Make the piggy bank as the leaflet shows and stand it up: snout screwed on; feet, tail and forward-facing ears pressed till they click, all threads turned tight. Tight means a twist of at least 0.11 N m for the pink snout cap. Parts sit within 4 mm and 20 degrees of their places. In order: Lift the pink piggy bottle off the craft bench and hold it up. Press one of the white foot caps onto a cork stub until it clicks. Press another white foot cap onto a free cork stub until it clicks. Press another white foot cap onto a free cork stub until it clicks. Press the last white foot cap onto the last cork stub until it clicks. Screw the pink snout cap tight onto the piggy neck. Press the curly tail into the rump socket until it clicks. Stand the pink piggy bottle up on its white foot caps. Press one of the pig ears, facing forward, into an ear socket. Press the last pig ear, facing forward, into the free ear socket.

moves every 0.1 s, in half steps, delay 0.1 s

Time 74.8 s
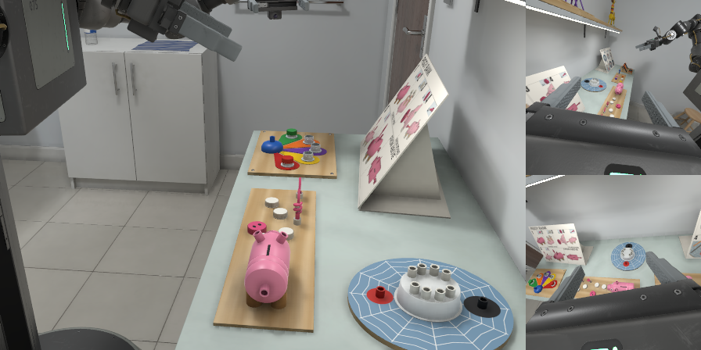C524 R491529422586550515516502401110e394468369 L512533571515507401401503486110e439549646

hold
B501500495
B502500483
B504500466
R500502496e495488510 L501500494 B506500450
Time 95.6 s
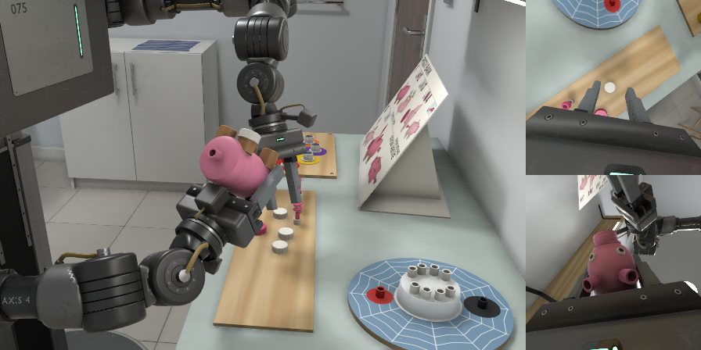C524 R500575433552458574418500558065e398606390 L511610459520592467420496440045e506523540

L497544499e498524482
L497518499502500499500
hold
L500498500
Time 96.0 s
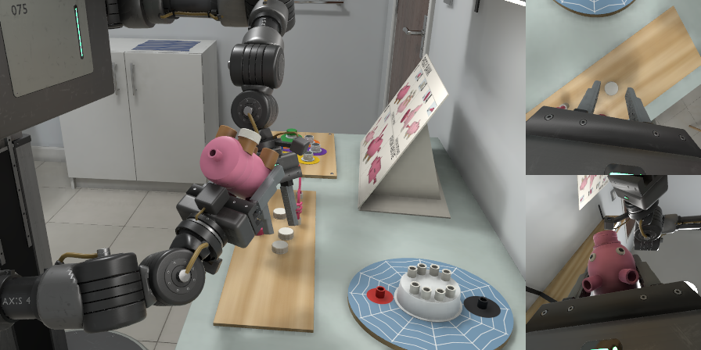C524 R500575433552458574418500558065e398606390 L510618459522592469419500441045e505529535

hold
hold
L500516500
L500532500
L500544500
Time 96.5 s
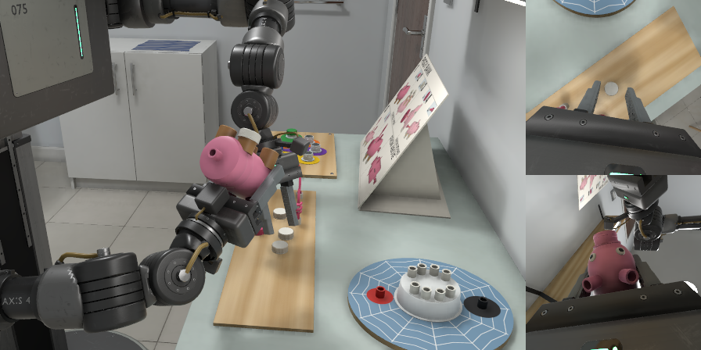C524 R500575433552458574418500558065e398606390 L510619459522592469419500441045e505529535

L503542501499500498500
L501530502
L500514500500500500460
L500504500500500500460
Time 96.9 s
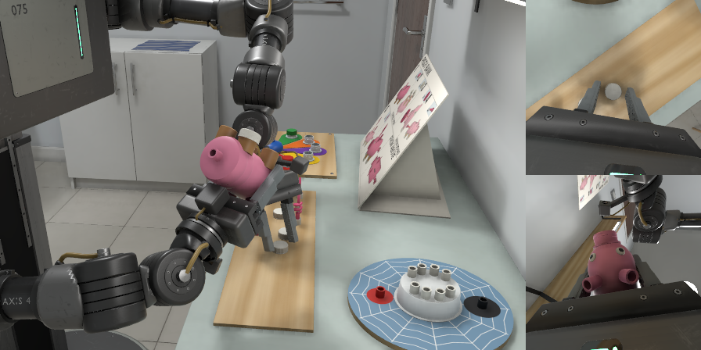C524 R500575433552458574418500558065e398606390 L510628459523592469419500441045e505535535

L500500500500500500460
L500500500500500500460
hold
hold
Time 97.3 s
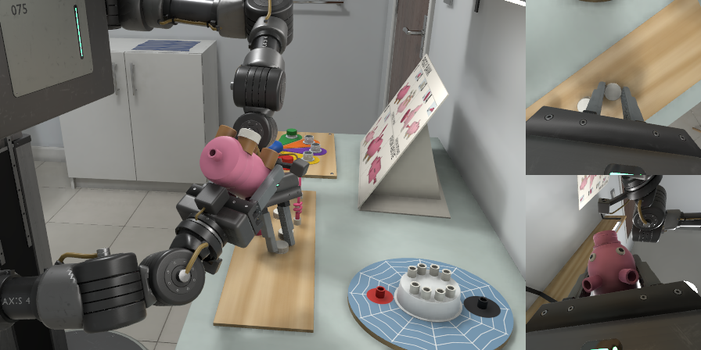C524 R500575433552458574418500558065e398606390 L510628459522592469419500441029e505536534

L498496501
L498484501
L500468500498498501500
L501442494493496504500
L504416491488494508500
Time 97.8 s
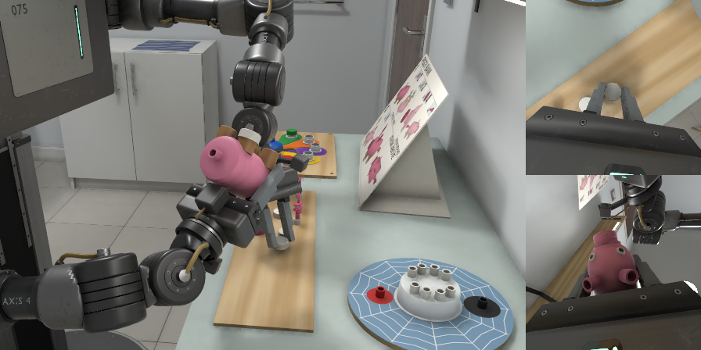C524 R500575433552458574418500558065e398606390 L510625459522592469419499441029e505534535

L505396485481490515500
L506388480475486521500
L507380470471482525500e505454544
L503378460469482527500e502458537
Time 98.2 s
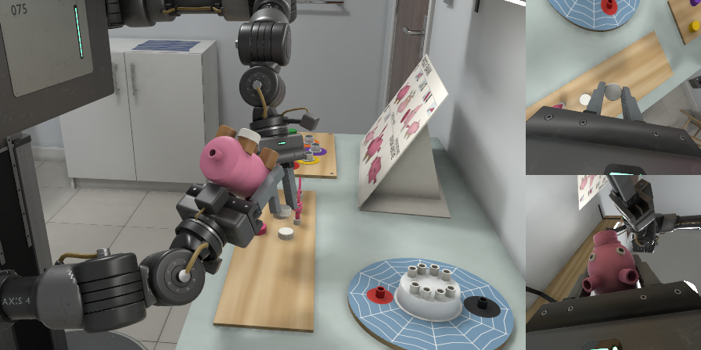C524 R500575433552458574418500558065e398606390 L511604456516589458425484436029e506525543

L496376446469482529500
L491382437470482531500
L485394431473486532500
L483414433477488527500
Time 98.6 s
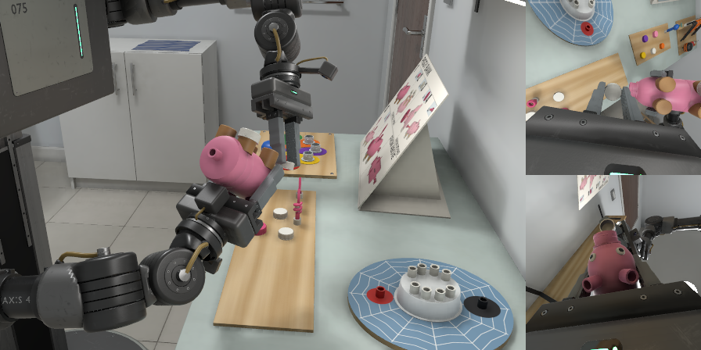C524 R500575433552458574418500558065e398606390 L511579445505581441440455434029e506517547

L482444442482490521500
L484472456488494515500
L488492474
L494502490497500502500
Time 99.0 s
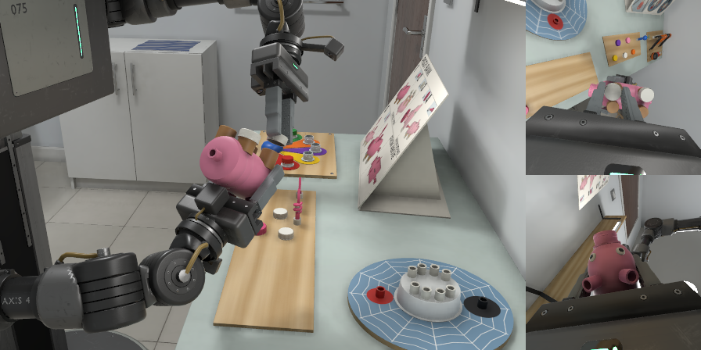C524 R500575433552458574418500558065e398606390 L507566433497572431454438437029e506517543

hold
hold
L500500500
hold
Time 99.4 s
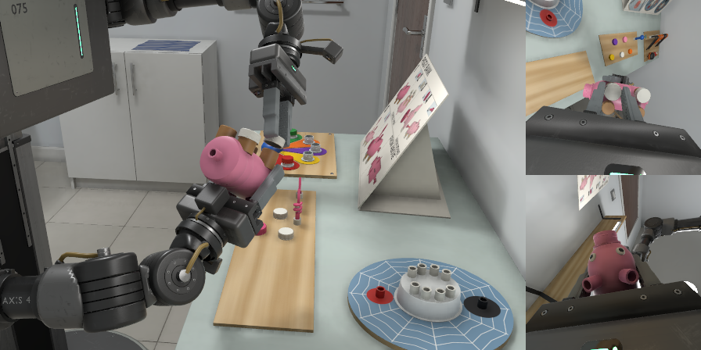C524 R500575433552458574418500558065e398606390 L506566432496571430454436438029e506518542

hold
hold
L498504497
L496510493503498501500
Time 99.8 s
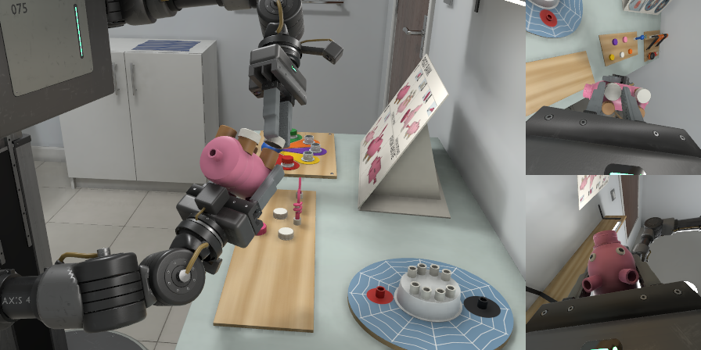C524 R500575433552458574418500558065e398606390 L506566431496571430454437438029e506518542

L494514490
L494516490
R501496502 L494516490
R503494505 L492514491
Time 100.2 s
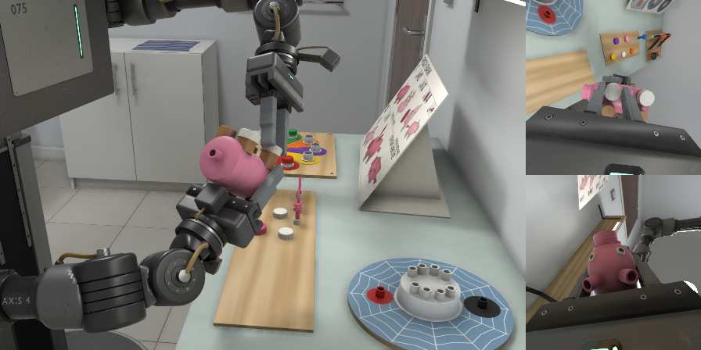C524 R500575433552458574418500558065e398606390 L505569429497572431455437436029e505519539

R503490508499498498500 L492514491
R505484511498496497500 L488518489501502502500
R507480515497496495500 L488520489
R506478517 L485522488
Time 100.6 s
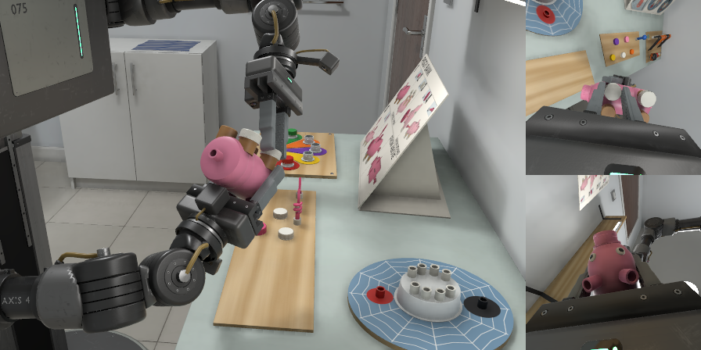C524 R500575432553458574418500558065e398606390 L505570428497572431455437436029e505520539

L486522490
R504482517 L487518491
R503486512500498496500 L491512496
R500492507501498497500 L494506499
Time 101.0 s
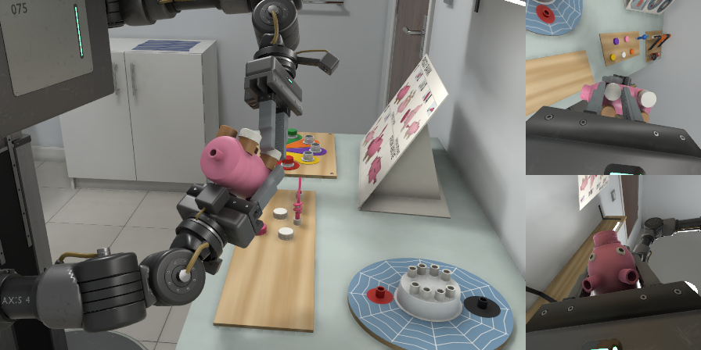C524 R500575432552458574418500558065e398606389 L505570429497572431455437437029e505520539

R500496504500500500500 L498502501
R498498501 L499498503500500500500
R498500501
L501498502
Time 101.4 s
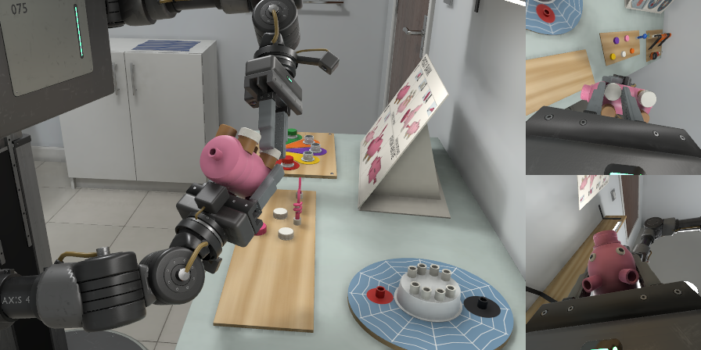C524 R500575433553458574418500558065e398606390 L505570429497572431455437437029e505520539

hold
hold
L501498502500500500516
hold
hold
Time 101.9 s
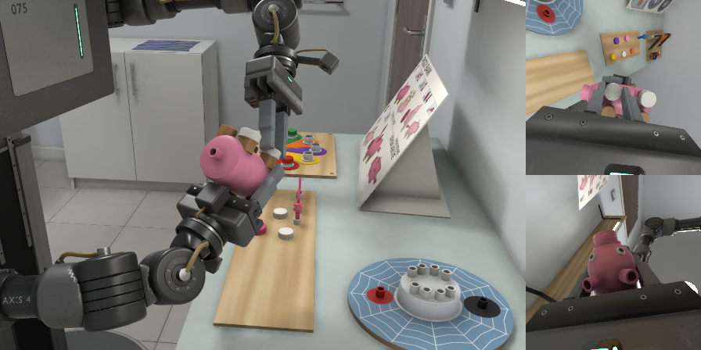C524 R500575433553458574418500558065e398606390 L505570429497572431455437437029e505520539

R499500498
L498498501
L503492508
L510488520502500499500
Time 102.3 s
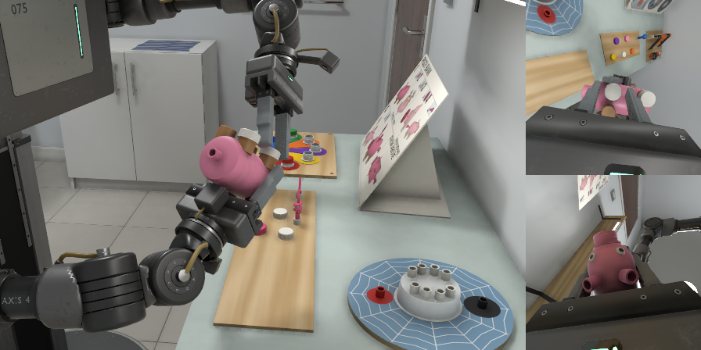C524 R500575433552458574418500558065e398606390 L505569429497572431455437436045e505520539

L517494541507500493500e502476525
L522510560513502487500e503474534
L524538579520502483500e503480538
L525564595527504478500e504492540
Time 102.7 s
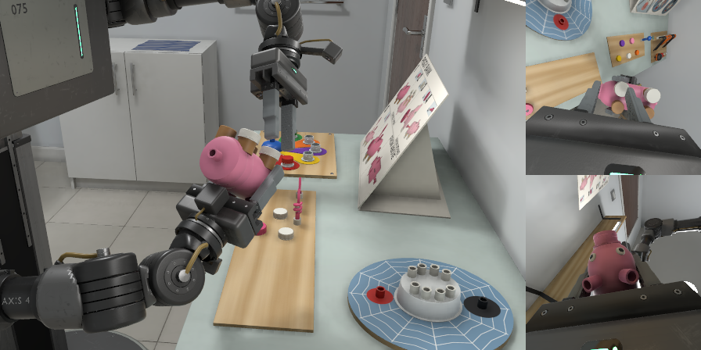C524 R500575433552458574418500558065e398606390 L508569437500576435452443434045e506516544

L524578605532506475500e504498540
L523582606533506474500e502498529
L518590595533506474500
L510600579534506476500
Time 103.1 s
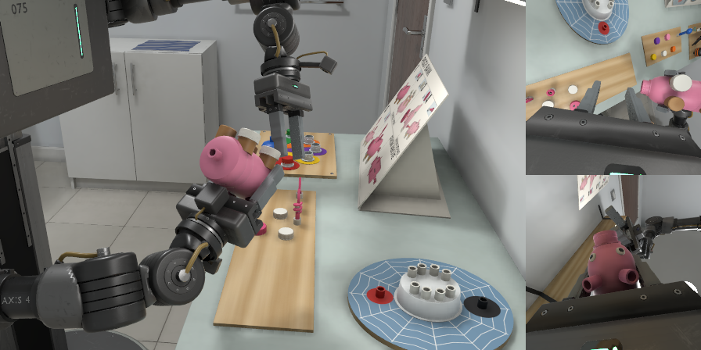C524 R500575433552458574418500558065e398606390 L513584458512586451441467426045e507515552

L499612555534506478500
L493616530528504484500
L491602515520502490500
L494578509512502492500
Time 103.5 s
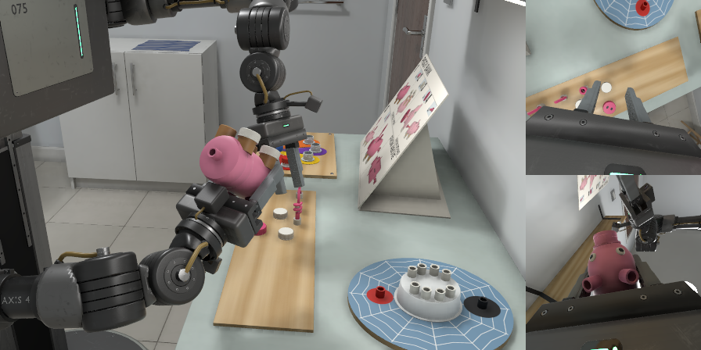C524 R500575433552458574418500558065e398606390 L514607471524593471435494424045e507522547

L496542505
L498516501502500499500
hold
hold
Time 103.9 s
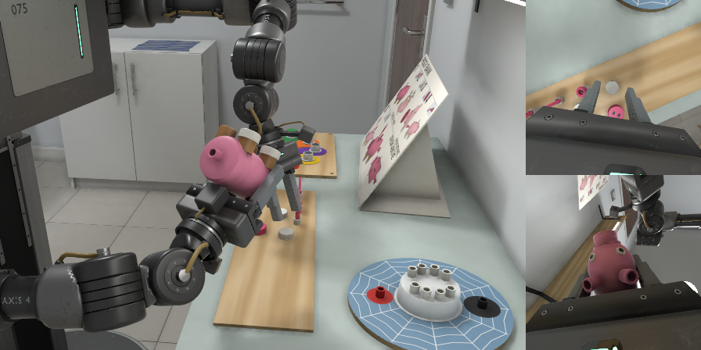C524 R500575433552458574418500558065e398606390 L513618472527593476434500425045e507529543

hold
hold
L500514500
L500532500
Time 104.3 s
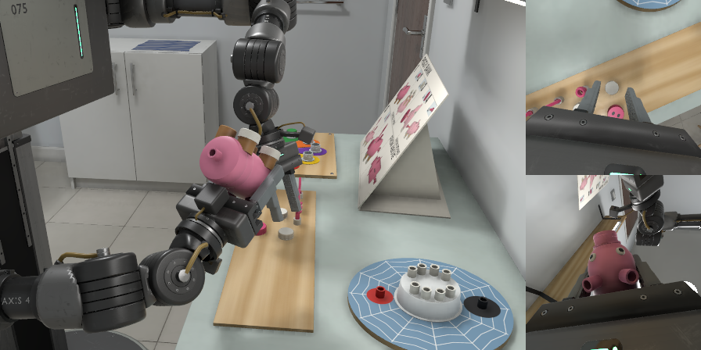C524 R500575433552458574418500558065e398606390 L513618472527593476434500425045e507529543

L499544498e498528494
L502542499e496522490
L500530500e498520497
L500514500499500498460e501510502
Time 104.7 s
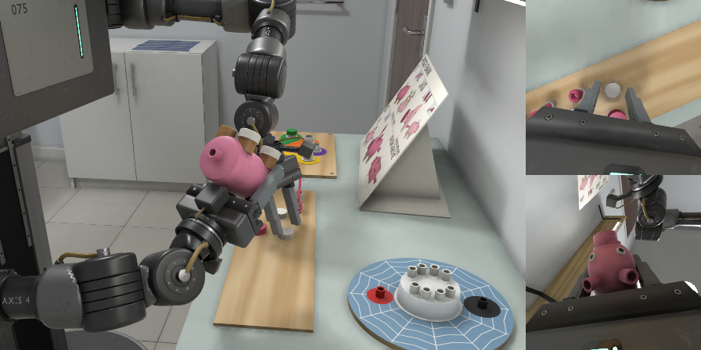C524 R500575433552458574418500558065e398606390 L513626471527593476434500424045e506534542

L500504500499500498460e501502502
L500502500500500500460
L500498500500500500462
hold
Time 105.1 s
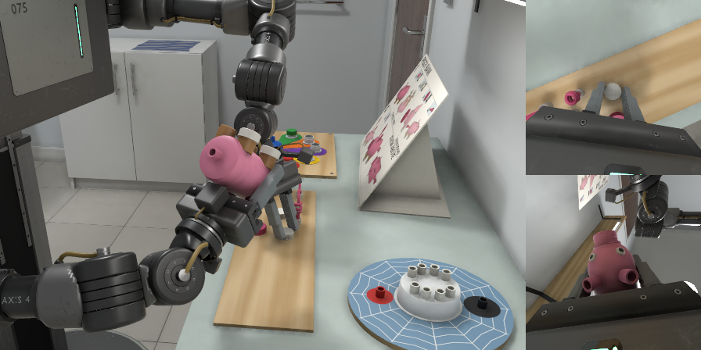C524 R500575433552458574418500558065e398605390 L514628471528593476434500425029e506535541

hold
L500498500
L500486500
L500468500
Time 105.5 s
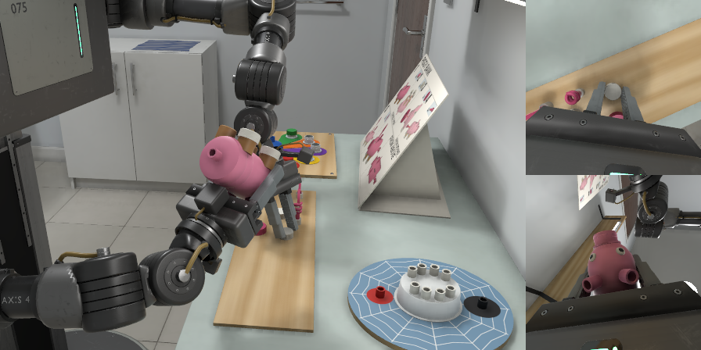C524 R500575433552458574418500558065e398606390 L513628471528593476434500425029e506535542

L500440496497500502500
L498416489492500505500
L496398483485498510500
L493390478481496515500
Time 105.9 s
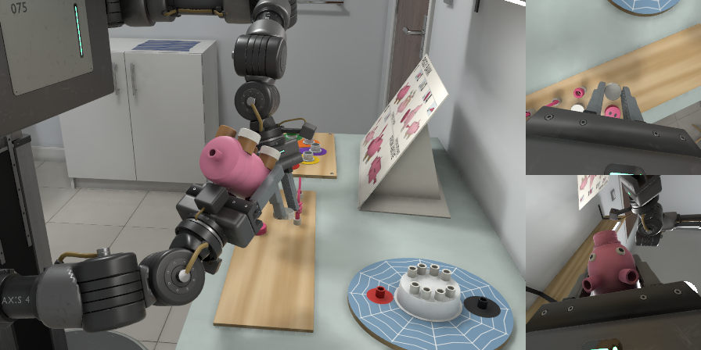C524 R500575433552458574418500558065e398606390 L513613470525593472435495425029e507528544

L488384467477496517500
L484380456476496518500e496446524
L473388443476496518500e494452509
L464396428476496518500
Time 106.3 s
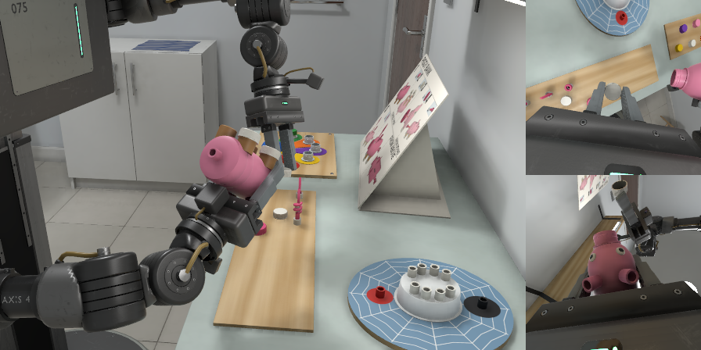C524 R500575433552458574418500558065e398606390 L510589462516589458439475425029e507516551

L458402415477496520500
L455406410477498520500
L453408411475498521500
L453414416478498521500
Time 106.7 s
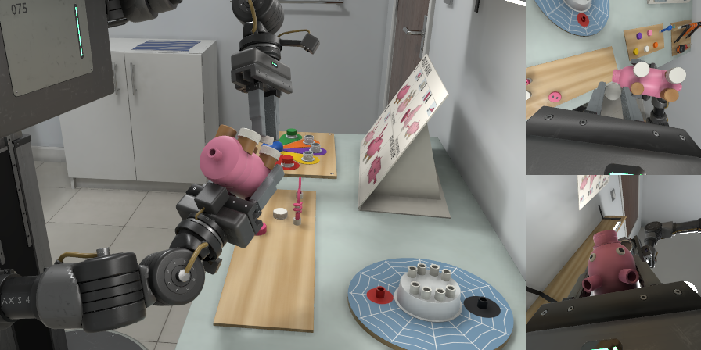C524 R500575433552458574418500558065e398606390 L501568444505582443446455430029e505510546

L457432421481498519500
L461456432485498514500
L472482452491498508500
L482498471495500503500
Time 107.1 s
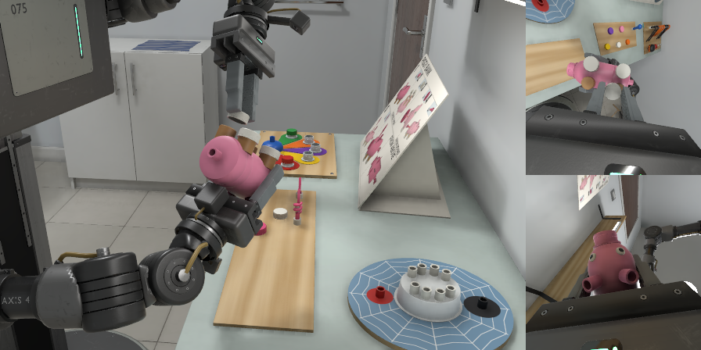C524 R500575433552458574418500558065e398606390 L493556429496575434453440435029e503508537

L492504488
L499502498498500501500
hold
hold
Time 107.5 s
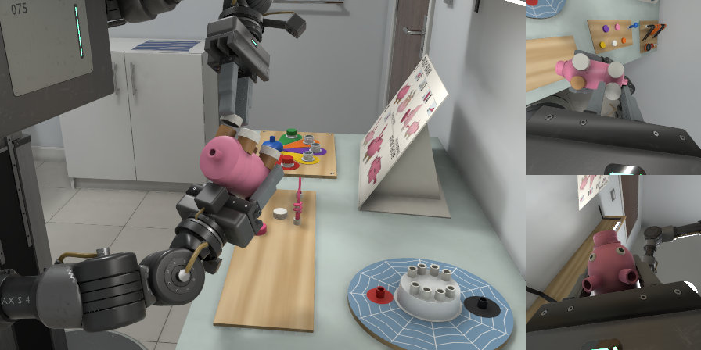C524 R500575433552458574418500558065e398606390 L491556426495574432454438436029e502509534

hold
L498506497
L497510495
L493514493e498502494
L493516493500498500500
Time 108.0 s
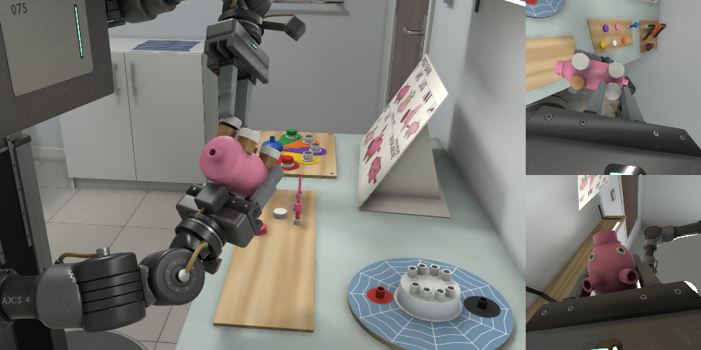C524 R500575433552458574418500558065e398606390 L491557426495574432454438436029e502510534

R502496503499500503500 L492516491
R503494505496502505500 L492516491500500500500
R506492510492502510500 L492516491
R510488512489504512500 L489522490501502502500
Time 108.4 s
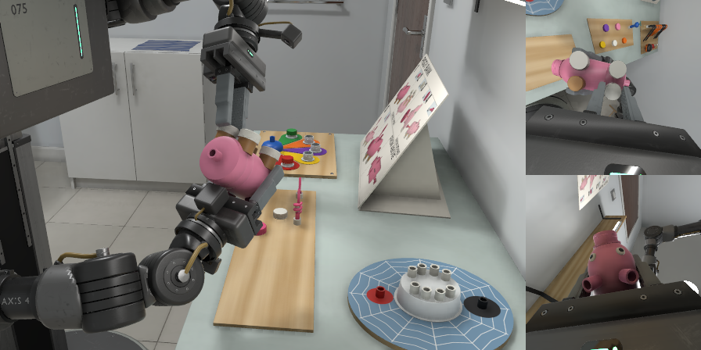C524 R500575432553458574419499558065e398606390 L490559424496573432455438436029e502511532

R511486514487502513500 L488524489
R511484517 L486524490
hold
R510486515493502507500 L488522493
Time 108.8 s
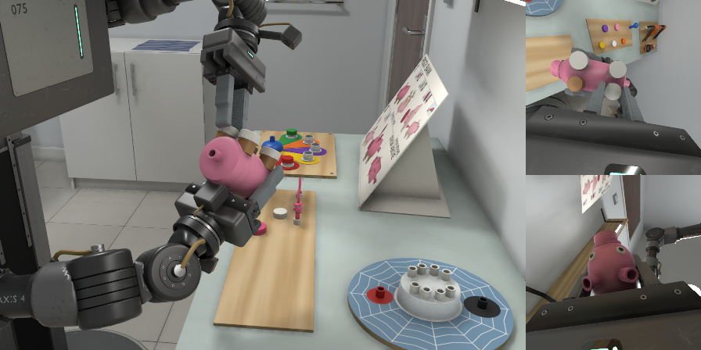C524 R500575432555461574419498559065e397606389 L490560424496573432455438436029e502511532

R506490510495500503500 L491514496
R504494507499498498500 L496508500
R502496503502498496500 L498502504
R500500500504500495500 L500498504501500502500
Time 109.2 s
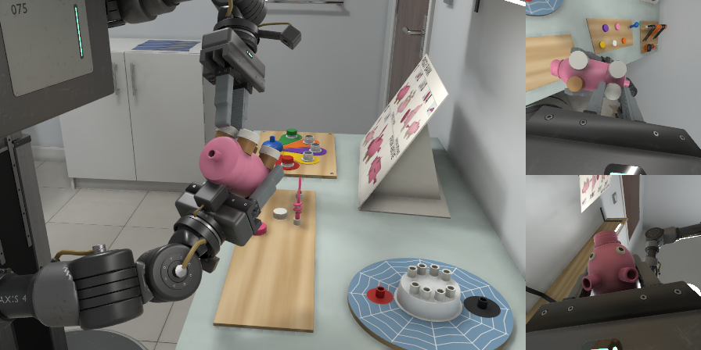C524 R500575433554460574419499558065e398606389 L490560424496573432454438436029e502511532

R499500498 L500498504500500500500
L499498503
hold
hold
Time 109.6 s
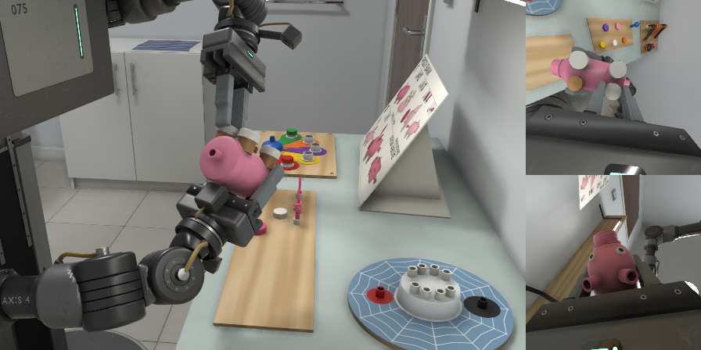C524 R500575433553458573419500559065e398606390 L490560424496573432455438436029e502511532

L501498502500500500516
hold
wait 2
L498500501
hold
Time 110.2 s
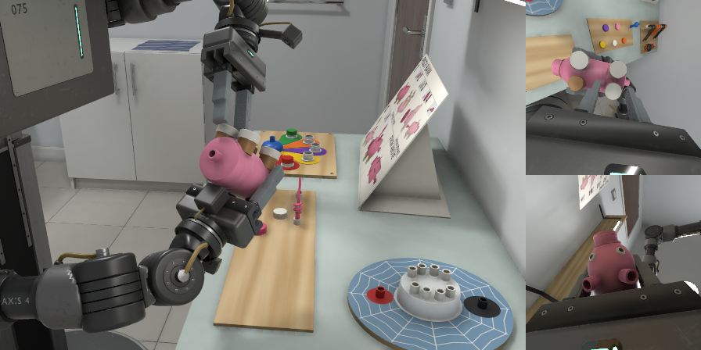C524 R500575432553458573419500558065e398606390 L490559425496573432455438436045e502511533

L503496505
L508488512503500501500
L513490527506498498500
L520502546510494496500
L525526569516490495500
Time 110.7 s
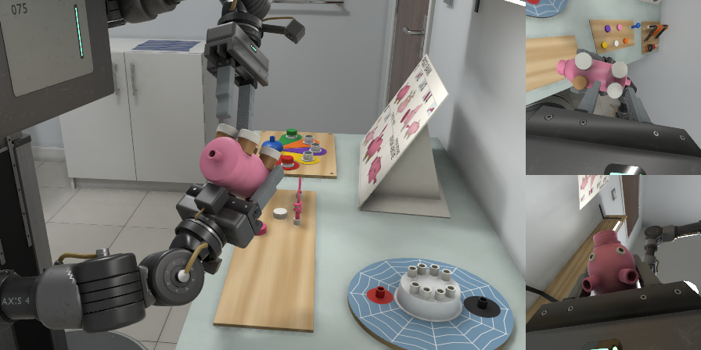C524 R500575432553458573419500558065e398606390 L492558429497575434455440434045e503509536

L532554587522488493500
L534576597528484492500
L531584601530482491500e507502533
L531586604530482491500e506504527
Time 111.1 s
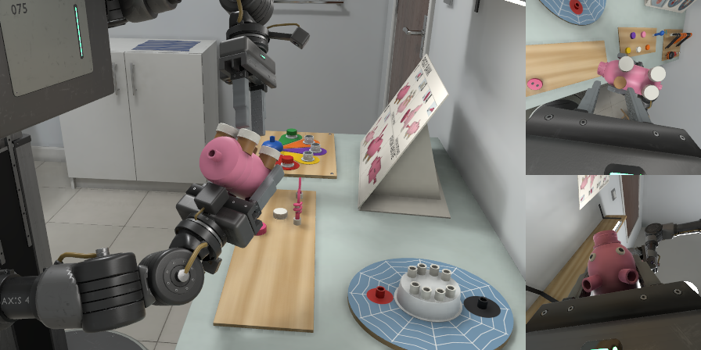C524 R500575433553458574419500558065e398606390 L497568444506583445459452423045e504509542

L532586606530482491500
L532588606531482490500
L532588603530480488500
L529588598529480489500e502508503
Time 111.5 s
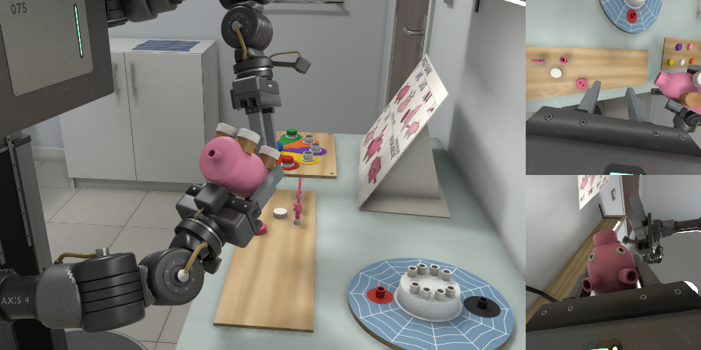C524 R500575433553458574419500558065e398606390 L505589469520593469469476408045e506513549

L526592597529482489500e500508493
L523592585524484489500e502526489
L519594566520488490500
L512578542513492494500
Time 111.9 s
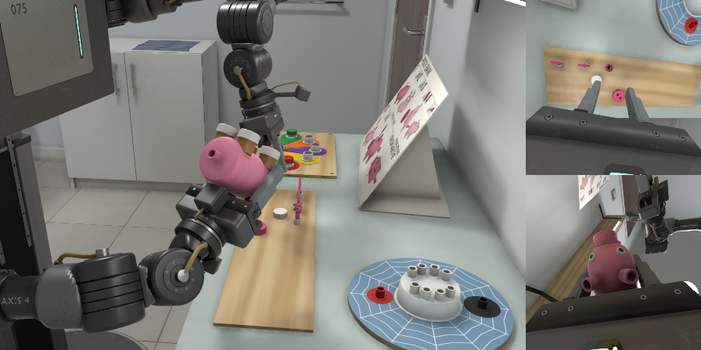C524 R500575432553458573419500558065e398606390 L510606487529595487479494403045e506516548

L505552523
L501524509502498499500
hold
hold
